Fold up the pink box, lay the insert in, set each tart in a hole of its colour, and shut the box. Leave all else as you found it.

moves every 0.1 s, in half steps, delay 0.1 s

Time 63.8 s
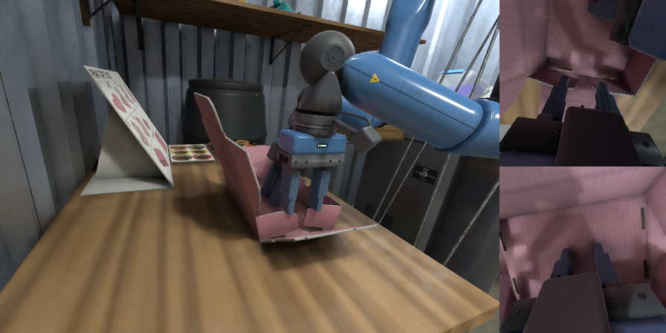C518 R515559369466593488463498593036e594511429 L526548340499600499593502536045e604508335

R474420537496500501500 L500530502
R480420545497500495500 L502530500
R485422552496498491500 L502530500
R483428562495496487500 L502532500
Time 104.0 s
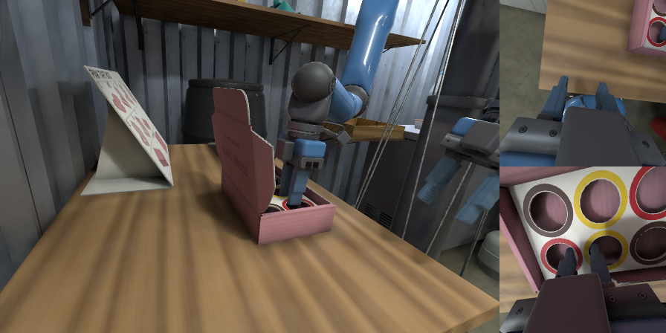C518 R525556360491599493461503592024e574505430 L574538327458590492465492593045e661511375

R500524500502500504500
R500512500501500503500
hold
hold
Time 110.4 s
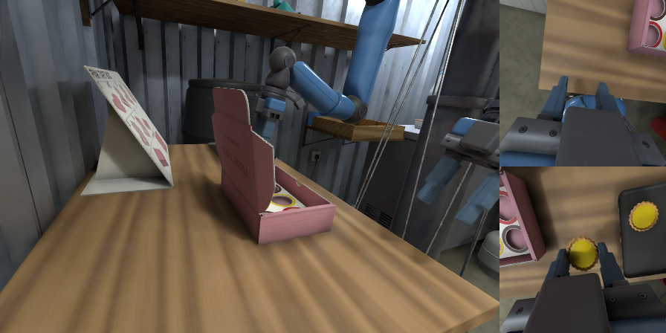C518 R508539416480598493462499592046e587512456 L574538327458590492465492593045e661511375

R495502369
R495502369
R496500367
R495504369
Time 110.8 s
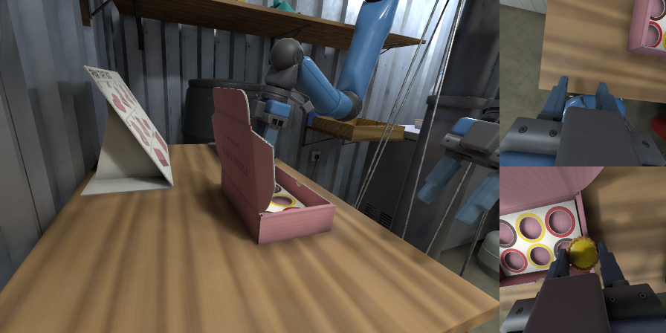C518 R507539386480598493462499592046e576509444 L574538327458590492465492593045e661511375

R495516369
R495520391
R497512444
R499504487
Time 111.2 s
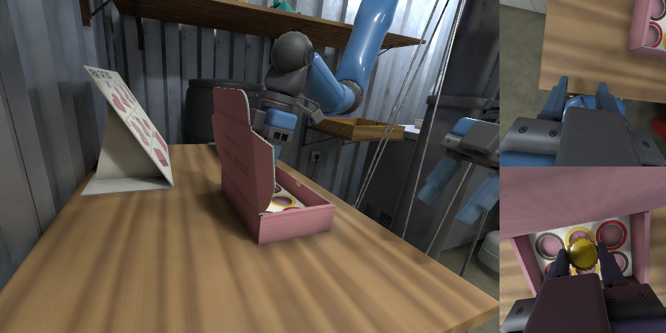C518 R507542361480598493461499592046e568502427 L574538327458590492465492593045e661511375

hold
hold
hold
hold
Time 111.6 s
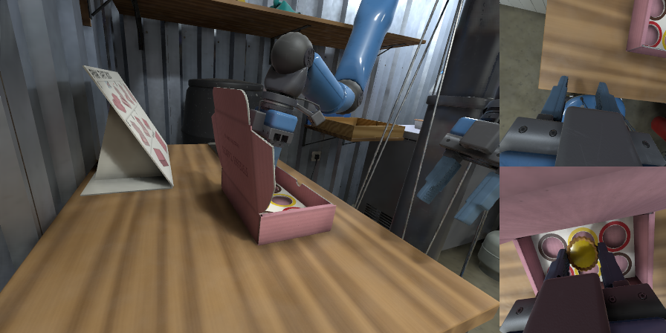C518 R507542361480598492461500592046e567502426 L574538328458590492465492593045e661511375

hold
hold
hold
R502524501
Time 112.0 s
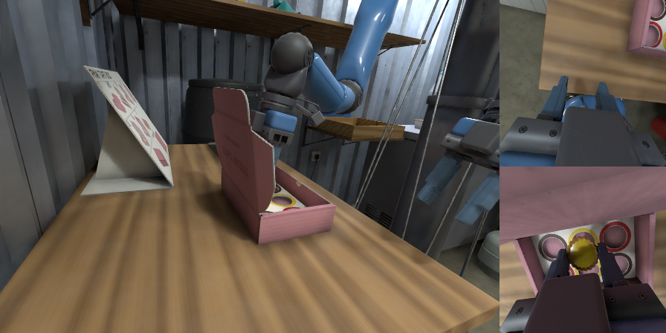C518 R506542361480598492461500592046e567502426 L574538327458590492465492593045e661511375

R506548499501498498500
R504554498
R501548498
R500536500
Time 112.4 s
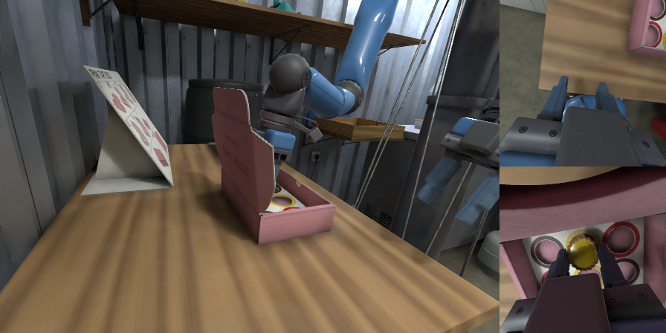C518 R507552361481598493461499592046e568502427 L574538327458590492465492593045e661511375

R502524501
R502512501
hold
hold
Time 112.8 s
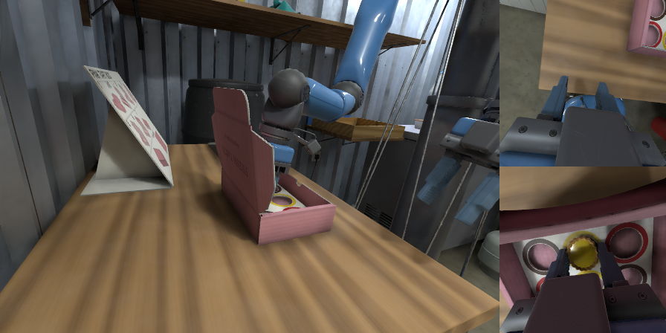C518 R507557361481598492461500592046e568503428 L574538327458590492465492593045e661511375

hold
hold
hold
R500498500
hold
hold
hold
R500498500500500500510
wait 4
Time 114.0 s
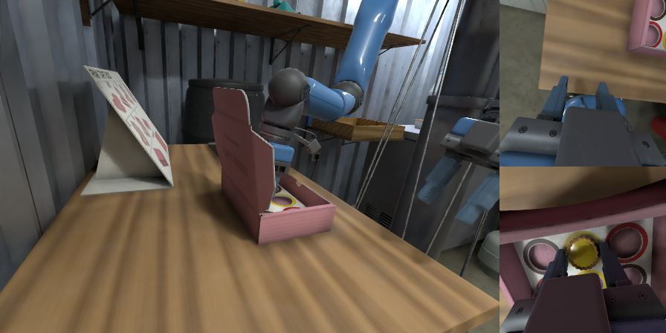C518 R507557361481598492461500592056e568503428 L574538327458590492465492593045e661511375

hold
R500486500
R500458500
R499430509
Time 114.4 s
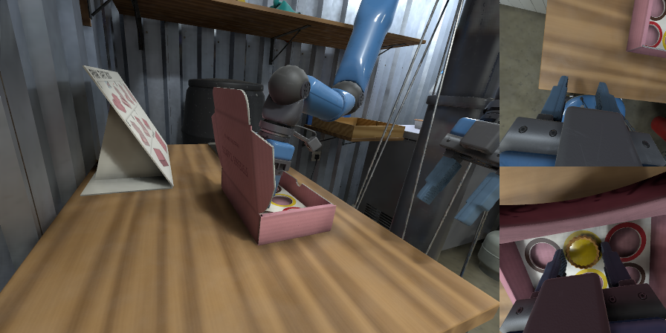C518 R507554361481598492461500592056e568503428 L574538327458590492465492593045e661511375

R496408521
R490422550
R482464588
R479494612
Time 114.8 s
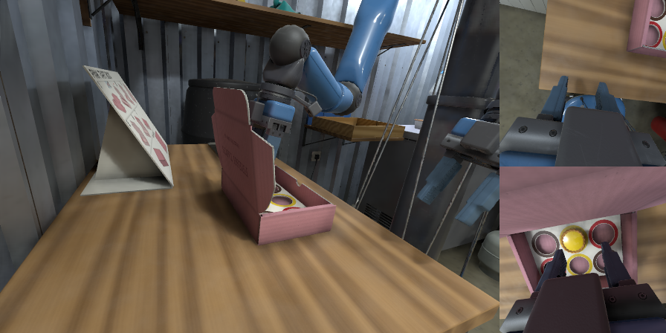C518 R505538369481598492461500592056e568503429 L574538327458590492465492593045e661511375

R477502620
R478504618
R479504617
R479504617
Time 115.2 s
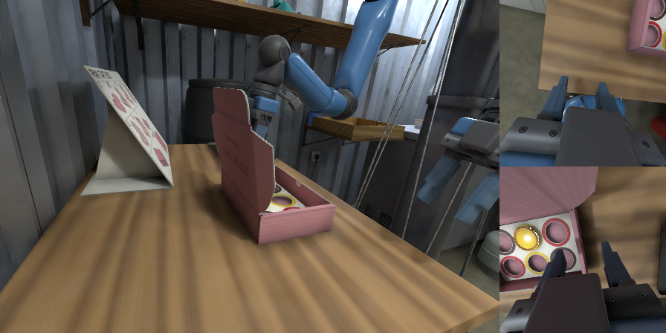C518 R500538395481598492460500592056e572508442 L574538327458590492465492593045e661511375

R479506617
R477510615
R476514617
R476518617
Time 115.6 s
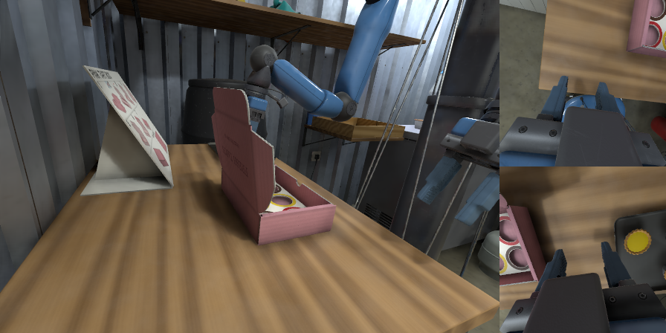C518 R495540421481598492460500592056e576510452 L574538327458590492465492593045e661511375

R475522614
R482520585
R492510540
hold
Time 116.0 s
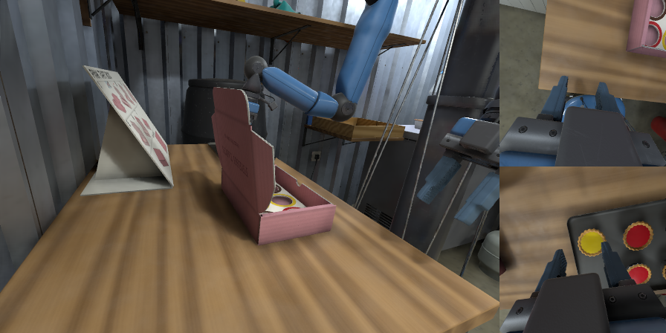C518 R491544442481598492461500592056e578511457 L574538327458590492465492593045e661511375

hold
hold
hold
R496514507500502500512
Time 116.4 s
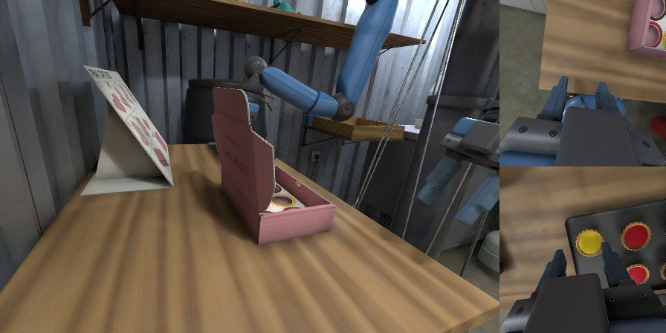C518 R491544442481598492461500592056e578511457 L574538327458590492465492593045e661511375

R494530513
R497534512
R496530510499500502500
R498528506
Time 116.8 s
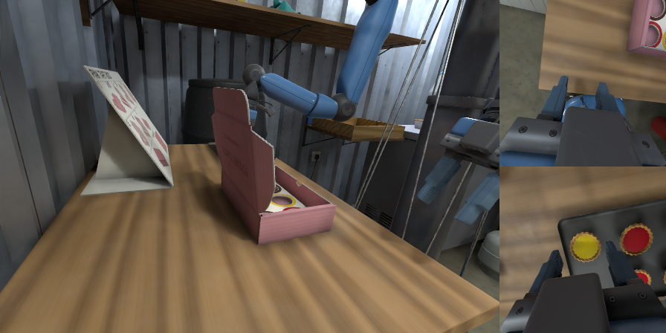C518 R490550444481598492461500592068e578511457 L574538327458590492465492593045e661511375

R502526501
R503526499
R500522500
R500514500
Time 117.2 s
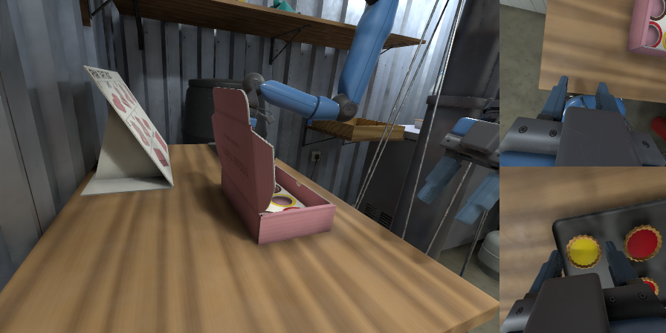C518 R490556445481598492461500592068e580511458 L574538327458590492465492593045e661511375

hold
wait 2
R500498500500500500477
hold
hold
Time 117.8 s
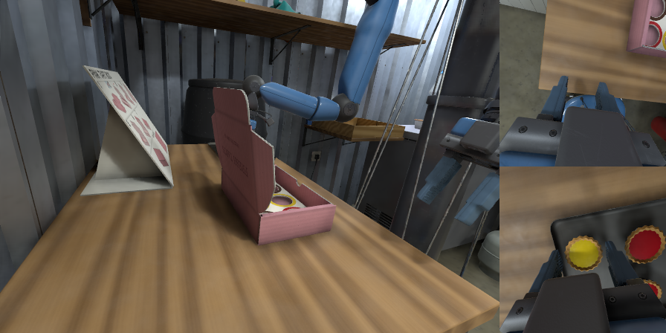C518 R490557445480598492461500592068e580511458 L574538327458590492465492593045e661511375

hold
hold
hold
R501488498
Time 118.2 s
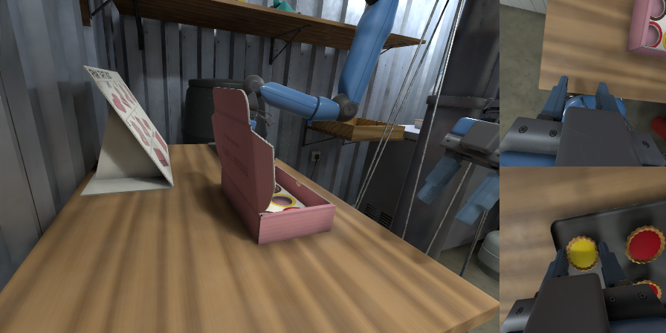C518 R490557445480598492461500592048e580511458 L574538327458590492465492593045e661511375

R503464495
R506442487
R510428473
R520434449
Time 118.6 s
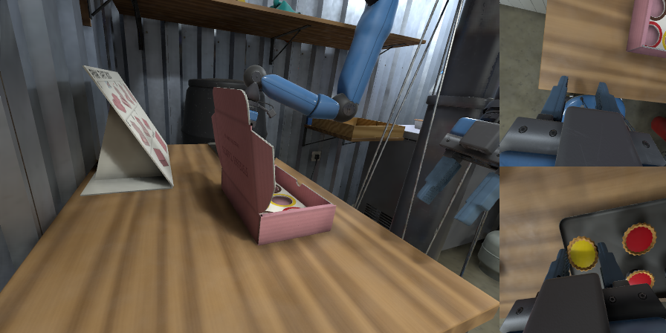C518 R491548442480598492461500592046e579511457 L574538327458590492465492593045e661511375

R532454423
R540476402
R544492393
R545500391
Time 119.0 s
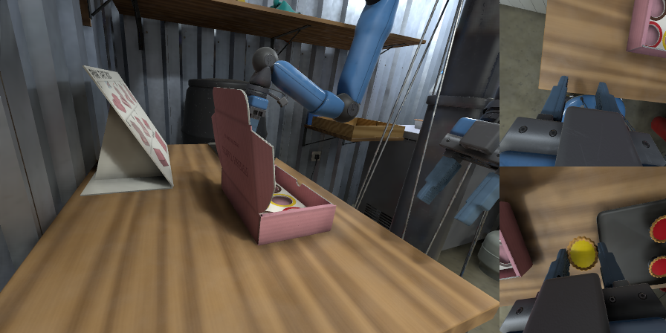C518 R498539424480598492461499592046e579511454 L574538327458590492465492593045e661511375

R544500388
R544500388498500499500
R544502388
R544500388
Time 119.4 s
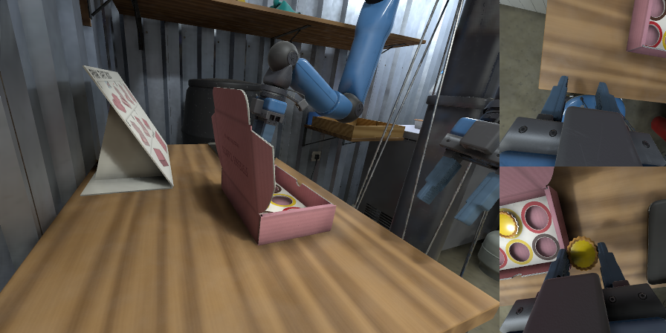C518 R507539403480598492462499592046e580511449 L574538327458590492465492593045e661511375

R544500388
R544506388
R543518390
R533518417
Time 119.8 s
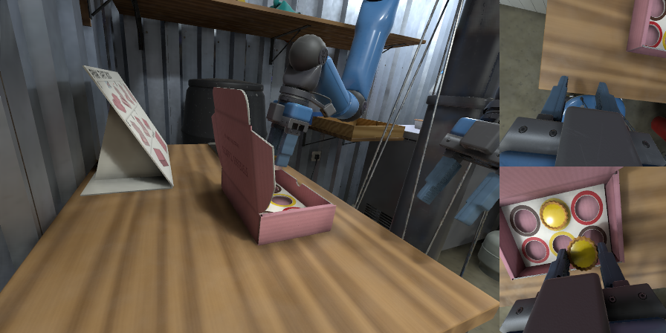C518 R518540375480598492462499592046e577509440 L574538327458590492465492593045e661511375

R515508462
R503502492
hold
hold
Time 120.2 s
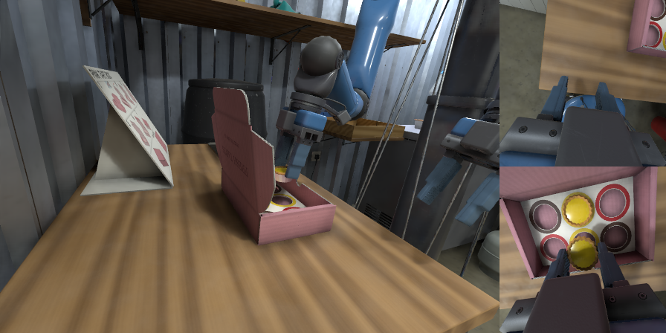C518 R521542367481598492462500592046e577507434 L574538327458590492465492593045e661511375

hold
R503524499
R506550502500498500500
R505556503
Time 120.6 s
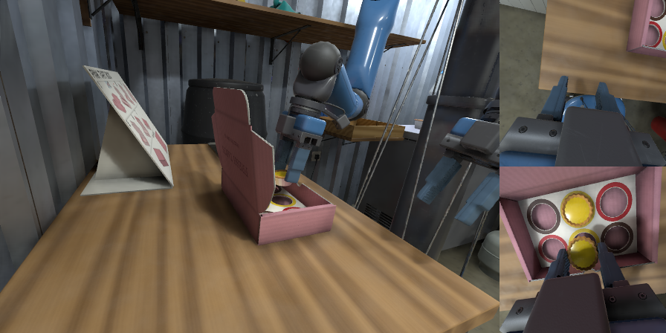C518 R522546367481598492461500592046e577507435 L574538327458590492465492593045e661511375

R502550501
R500538500
R500528500
R500514500
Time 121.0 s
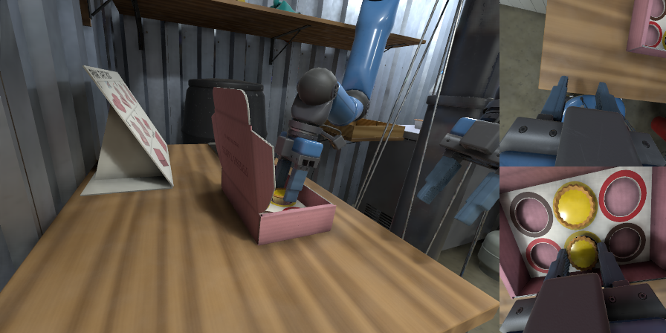C518 R522556367481598492461500592046e578508437 L574538327458590492465492593045e661511375

hold
hold
R502500501500500500510
hold
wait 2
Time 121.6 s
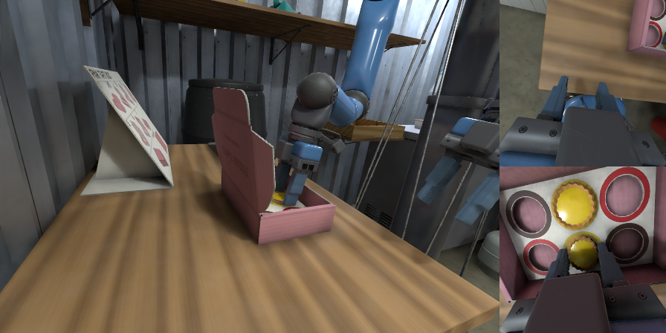C518 R522557367481598492461500592046e579508437 L574538327458590492465492593045e661511375

hold
hold
R500480500
R500448500
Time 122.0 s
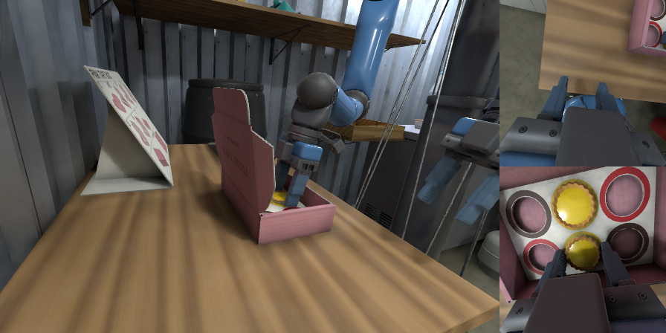C518 R522557367481598492461500592056e579508437 L574538327458590492465492593045e661511375

R496424514
R491410537
R484428570
R476468606
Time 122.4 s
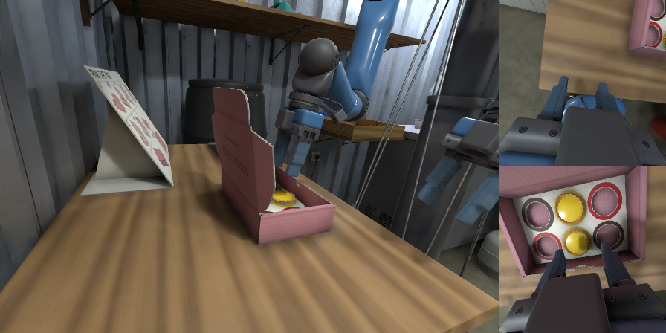C518 R521540373480598491460500592056e578508438 L574538327458590492465492593045e661511375

R472496627
R472504631
R470504630
R471504628
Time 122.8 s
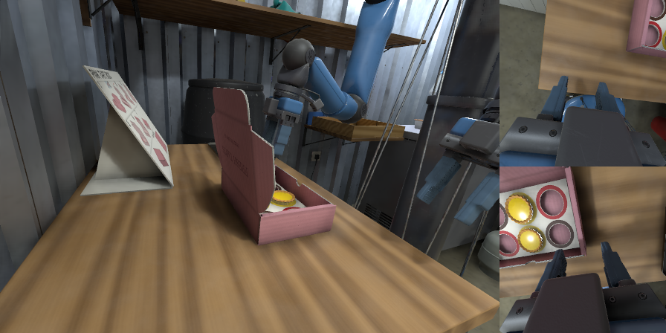C518 R515538400481598491460501592056e583511450 L574538327458590492465492593045e661511375

R473504629
R472504631
R469504632
R470504630
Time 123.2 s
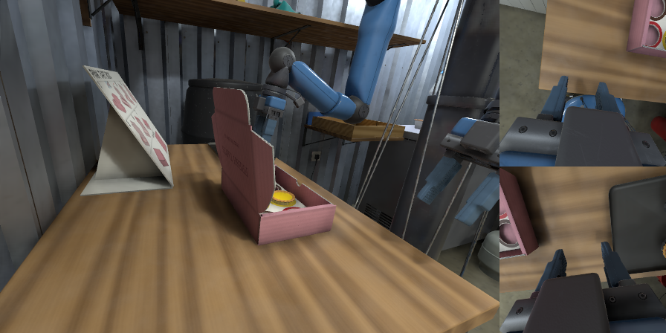C518 R508538428481598491460501592056e589512457 L574538327458590492465492593045e661511375

R472504631
R472504631
R470506630
R470512630
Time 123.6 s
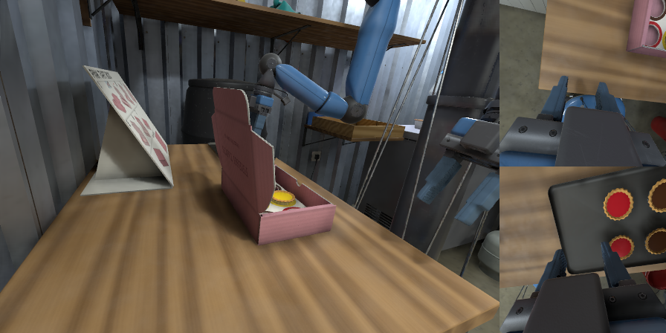C518 R502539457481598491460501592056e588512459 L574538327458590492465492593045e661511375

R470520630
R468526629
R476522598
R489510547
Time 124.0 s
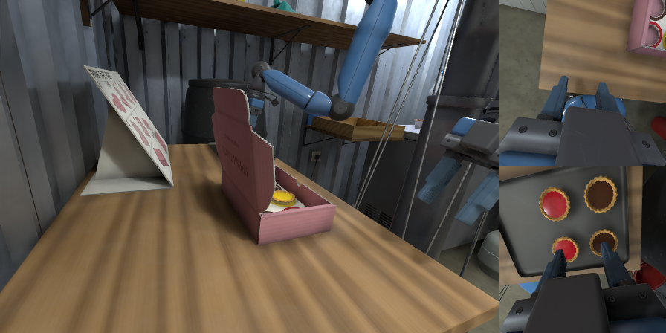C518 R495543485481598491461501592056e579511464 L574538327458590492465492593045e661511375

hold
hold
hold
hold
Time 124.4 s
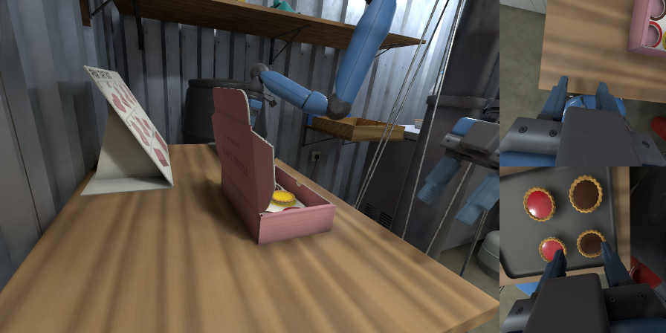C518 R495544488481598492461500592056e577510465 L574538327458590492465492593045e661511375

hold
R499502502
hold
hold
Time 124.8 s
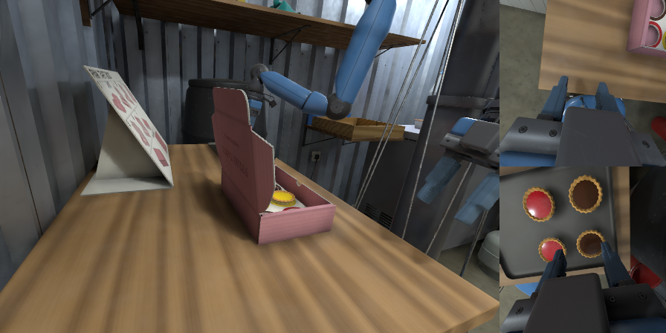C518 R495545488481598492461500592056e577510465 L574538327458590492465492593045e661511375

hold
R498518511500500500512
R496536521
R497540517
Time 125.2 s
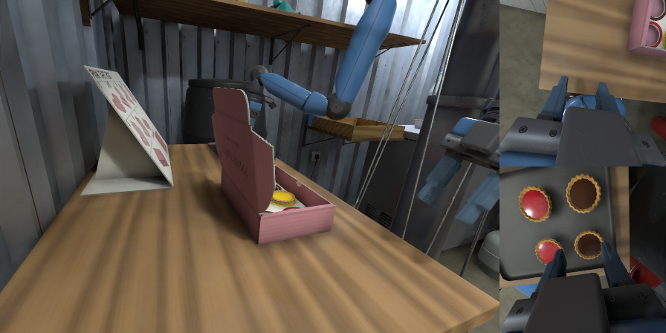C518 R494547489481598492461500592056e577510465 L574538327458590492465492593045e661511375

R497536508
R501534503
R502530501
R501516498
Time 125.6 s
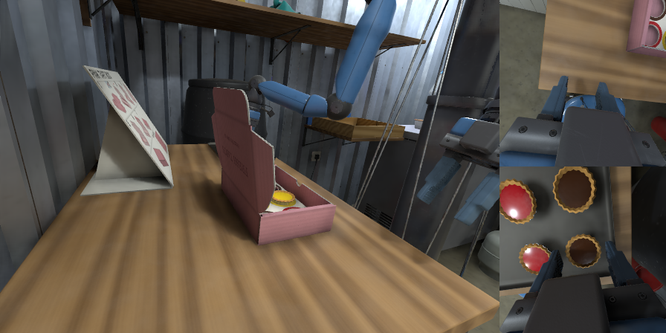C518 R494556491481598492461500592068e578510466 L574538327458590492465492593045e661511375

R500504500
hold
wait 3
R501498498
hold
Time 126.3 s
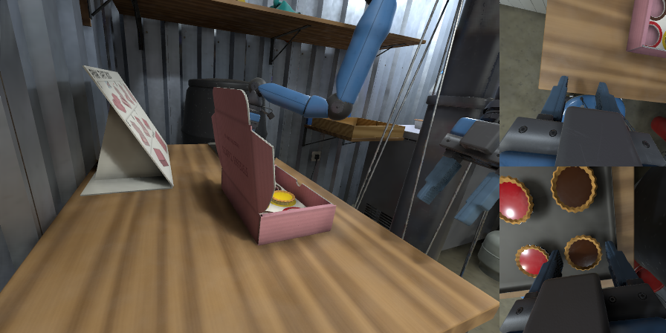C518 R494557491481598492461500592068e578511465 L574538327458590492465492593045e661511375

R500498500
hold
hold
hold
R500500500500500500477
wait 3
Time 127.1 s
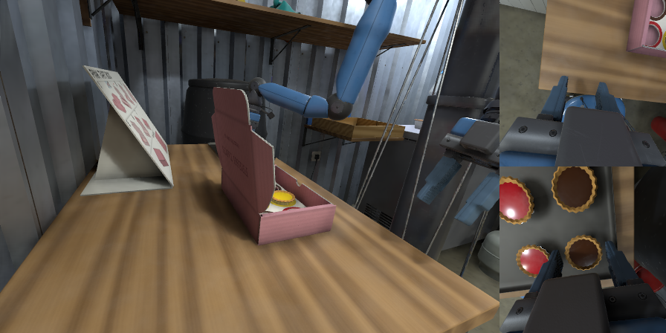C518 R494557491481598492461500592068e578511465 L574538327458590492465492593045e661511375

hold
hold
hold
hold
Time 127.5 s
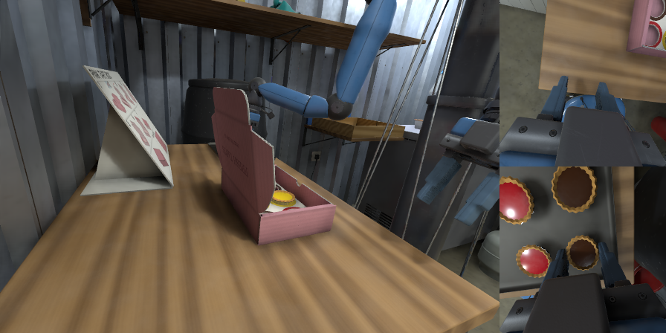C518 R494557491481598492461500592047e578511465 L574538327458590492465492593045e661511375

R502486497
R503460492
R502438482
R502424466
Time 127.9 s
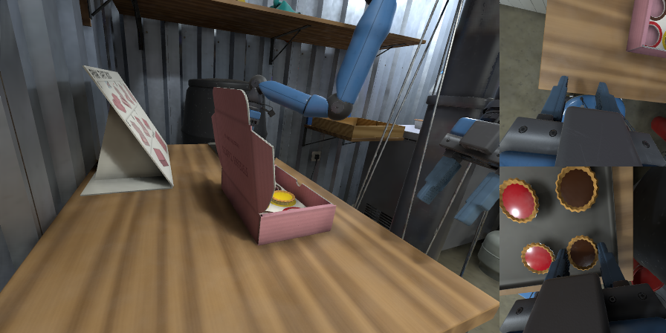C518 R494553490481598492461500592046e578511465 L574538327458590492465492593045e661511375

R508434439
R512460406
R516482385
R517494376
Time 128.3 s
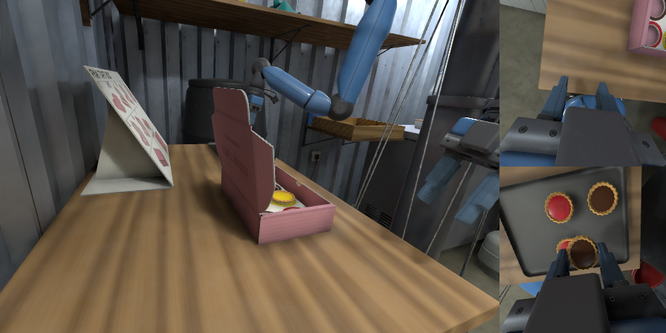C518 R496539477481598492461500592046e579511463 L574538327458590492465492593045e661511375

R516498373
R516500373
R516502373
R518502374
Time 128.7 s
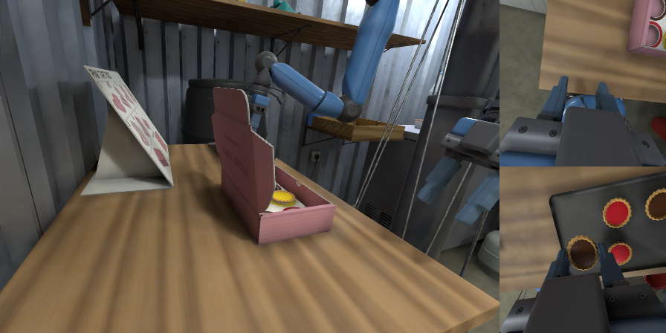C518 R499538449481598493461499592046e584512458 L574538327458590492465492593045e661511375

R518502374
R516502373
R516500373
R514500372
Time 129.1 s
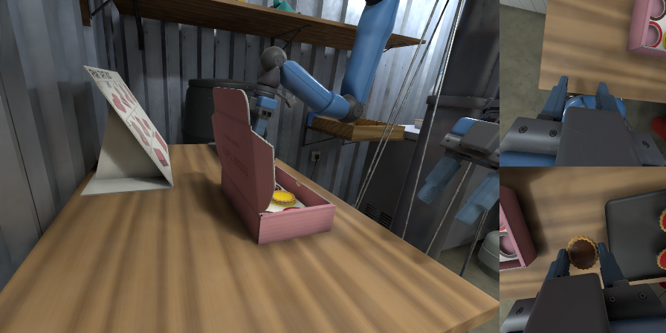C518 R503539421481598493461499592046e583511454 L574538327458590492465492593045e661511375

R514502372
R516502373
R516500373
R517500371
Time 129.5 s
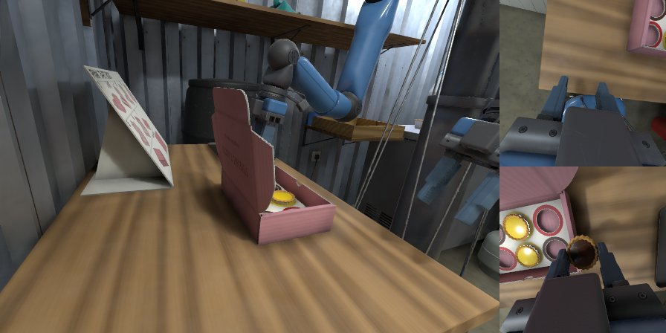C518 R507539393481598492461499592046e576509445 L574538327458590492465492593045e661511375

R516500373
R514500372
R516506373
R516518373
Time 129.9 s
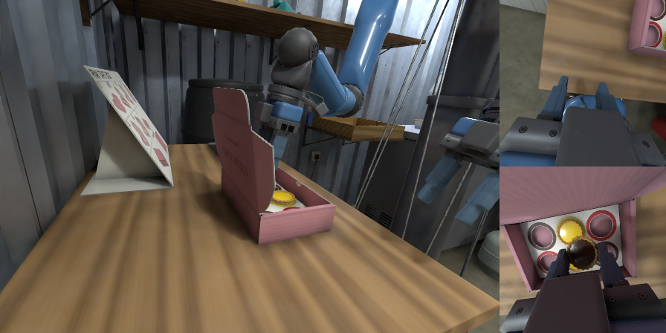C518 R510539368481598492461499592046e570504429 L574538327458590492465492593045e661511375

R513518404
R506508457
R501502491
hold
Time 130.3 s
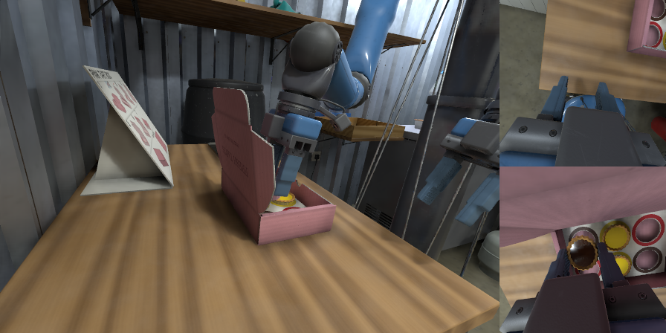C518 R513542345481598492461499592046e567497417 L574538327458590492465492593045e661511375

hold
hold
hold
R499500497
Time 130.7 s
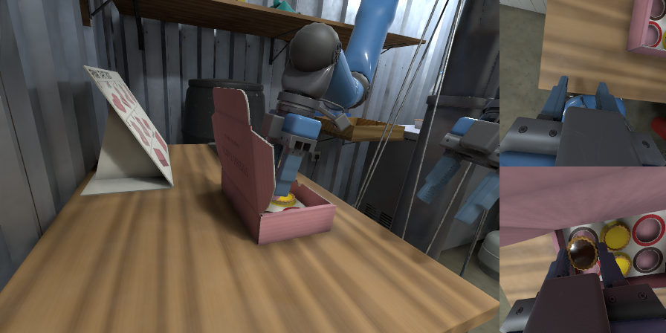C518 R513542346481598492461500592046e567497417 L574538327458590492465492593045e661511375

R498500499
hold
hold
hold
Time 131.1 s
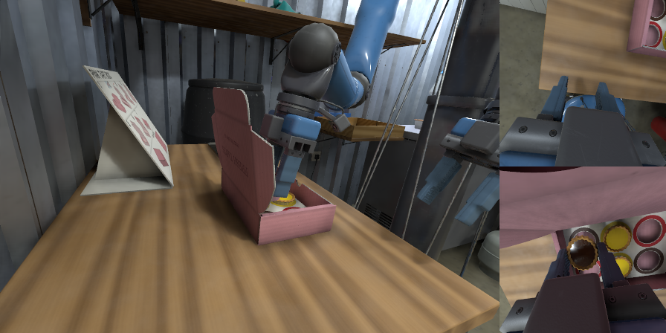C518 R513542345481598492461500592046e567497417 L574538327458590492465492593045e661511375

R502524501
R505550503
R505556503
R502548501
